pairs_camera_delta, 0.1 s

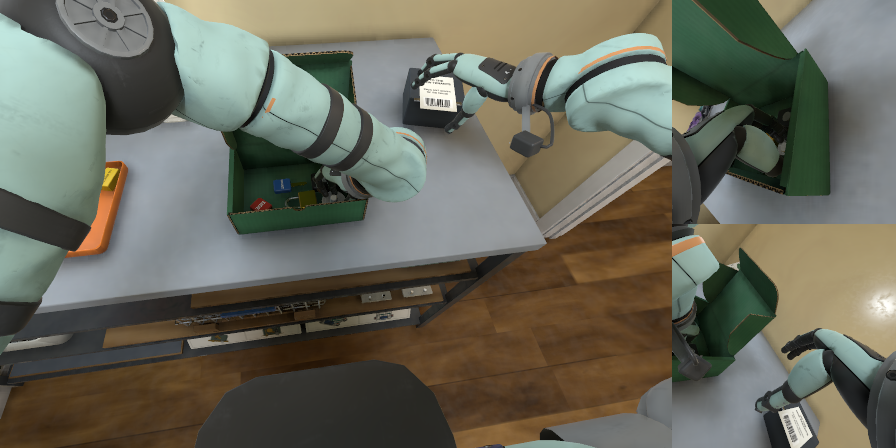R 150 -180 448, -34 15 93, -60 -79 -9, 70, tips 12 -2 105, 18 81 106, 3 80 106. L 5 -50 557, -2 50 87, 75 58 -32, 25, tips 13 -21 104, 18 -54 105, 3 -64 105. Base. Head -8 50. Camera 1303, 2 -50 -86

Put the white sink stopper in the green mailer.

R: position x=+0 y=+0 z=+0 rotation rx=+0.0 ry=+0.1 rz=+0.0 grip=-1 thumb thumb_x=+0 thumb_y=+1 thumb_z=+0 | L: position x=+0 y=-4 z=-6 rotation rx=-0.1 ry=+0.0 rz=+0.0 grip=+13 thumb thumb_x=+1 thumb_y=+6 thumb_z=+0 index index_x=+0 index_y=-6 index_z=+2 middle middle_x=+0 middle_y=-5 middle_z=+1
